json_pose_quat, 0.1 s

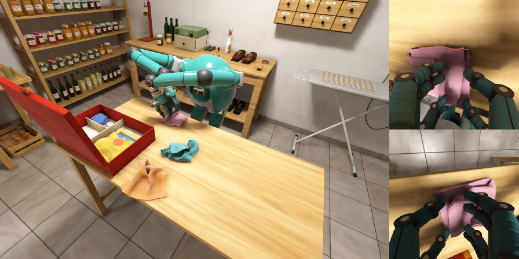R 416 -50 43, 8 33 -94, -1 95 33, 30, tips 0 -24 145, 12 23 146, -12 23 147. L 496 -46 42, -8 33 -94, -3 -94 -33, 29, tips 0 24 146, 12 -23 146, -12 -23 147. Base. Camera 1244 566 714, -68 -37 -63, -51 86 5
{"right": {"position": [0.416, -0.050, 0.043], "rotation": [0.042, 0.000, 0.985, 0.166], "gripper": 0.030, "thumb": [0.000, -0.024, 0.145], "index": [0.012, 0.023, 0.146], "middle": [-0.012, 0.023, 0.147]}, "left": {"position": [0.496, -0.046, 0.042], "rotation": [0.168, -0.985, 0.009, 0.044], "gripper": 0.029, "thumb": [0.000, 0.024, 0.146], "index": [0.012, -0.023, 0.146], "middle": [-0.012, -0.023, 0.147]}, "base": [0.000, 0.000, 0.000]}

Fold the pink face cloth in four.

{"right": {"position": [0.415, -0.055, 0.045], "rotation": [0.042, -0.001, 0.988, 0.150], "thumb": [0.000, -0.024, 0.146]}, "left": {"position": [0.496, -0.052, 0.045], "rotation": [0.152, -0.987, 0.006, 0.045], "gripper": 0.030, "index": [0.012, -0.023, 0.147]}}
